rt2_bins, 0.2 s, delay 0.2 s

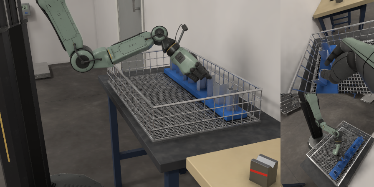R 718 120 149, 68 35 -65, 29 -94 -20, 6, tips 20 38 148, 21 75 150, 8 52 83, -13 50 75. Base. Camera 709 -1371 644, -17 92 -36, 98 17 -4

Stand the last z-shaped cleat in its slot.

0 109 125 151 128 128 128 241 128 128 128 128 128 128 128 128 130 128 128 128 128 128 128
